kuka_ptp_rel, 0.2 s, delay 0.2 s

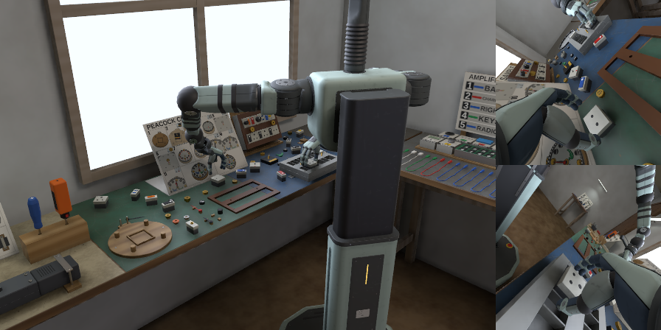R joints 90 3 25 66 -27 -50 -104, 434 13 56, -13 19 -97, -54 81 23, 56, tips 13 4 104, 20 73 105, 5 74 105, -8 34 55. L joints 99 80 46 91 24 -24 -123, 418 413 71, 0 0 -100, -65 76 0, 58, tips 13 -4 104, 20 -75 105, 6 -74 105, -8 -34 55. Torso joints 817. Base. Camera -1217 537 800, 91 -14 -40, -16 -99 -2

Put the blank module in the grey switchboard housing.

R: PTP_REL {A1 5.08, A2 -3.09, A3 -1.90, A4 4.85, A5 2.82, A6 4.14, A7 0.97}
R: GRIP(55.8)
L: PTP_REL {A1 0.03, A2 -0.04, A3 0.02, A4 0.06, A5 0.06, A6 0.09, A7 0.06}
L: GRIP(58.0)
